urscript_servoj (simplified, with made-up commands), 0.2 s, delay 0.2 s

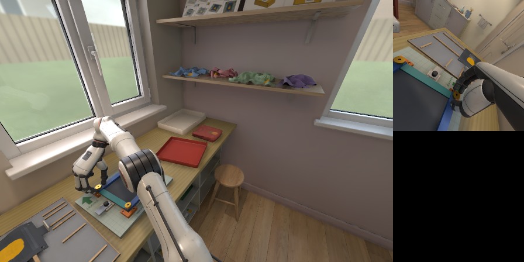R joints 2 50 48 -5 118 -151, 706 98 865, 0 0 -100, -32 95 0, 29, tips 21 41 177, 34 92 178, 9 92 178, -14 58 90, -31 56 81. Torso joints 359. Base. Camera 10 95 1452, 64 -59 -49, -68 -73 0
servoj([0.0322, 0.8769, 0.8349, -0.0879, 2.0566, -2.6369])
rq_move(200)
set_thumb([0.021, 0.041, 0.177])
set_index([0.034, 0.092, 0.178])
set_middle([0.009, 0.092, 0.178])
set_ring([-0.014, 0.058, 0.090])
set_little([-0.031, 0.056, 0.081])
set_torso([0.359])
set_base([0.000, 0.000, 0.0000])

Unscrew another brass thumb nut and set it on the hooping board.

servoj([0.0581, 0.6009, 1.2873, 0.2725, 1.4341, -2.0366])
rq_move(201)
set_index([0.033, 0.091, 0.178])
set_ring([-0.014, 0.058, 0.093])
set_little([-0.030, 0.056, 0.084])
